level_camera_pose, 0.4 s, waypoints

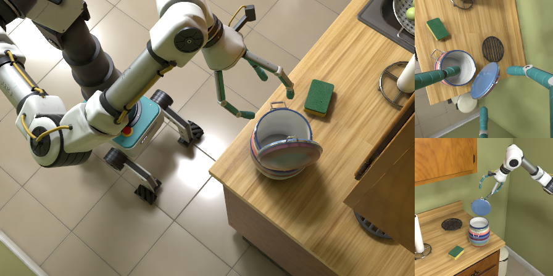R 60 962 438, 52 82 -21, 11 -31 -94, 89, tips 0 -52 199, 44 25 199, -44 25 199. Camera 1375, -6 94 34, 100 7 0
R515741359552582479511469406089t500500500i500500500m500500500

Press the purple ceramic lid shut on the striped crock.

R527750356535587465500462407099t500496500i505503500m495503500
